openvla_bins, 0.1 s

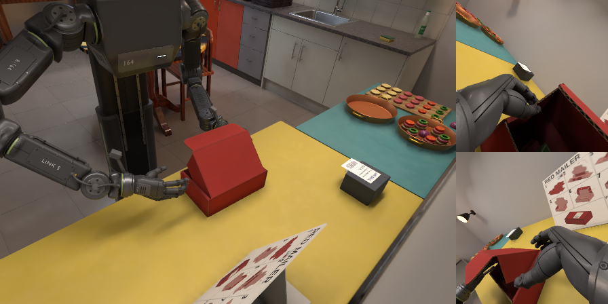R -151 65 827, 54 -26 80, 81 42 -41, 70, tips 12 -2 104, 17 80 106, 3 80 106, -11 81 102, -23 80 90. L 58 -26 1033, 24 66 -71, -97 9 -24, 1, tips 14 -32 105, 18 -45 106, 7 -46 105, -10 -45 101, -21 -42 92. Base. Camera 718, 8 -79 -61

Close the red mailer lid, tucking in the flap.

140 114 129 116 123 139 222 128 128 128 128 128 128 128 128 128 128 128 128 128 128 128 128 128 128 128 128 128 0 128 128 128 128 128 128 128 128 128 128 128 128 128 128 128 128 128 128
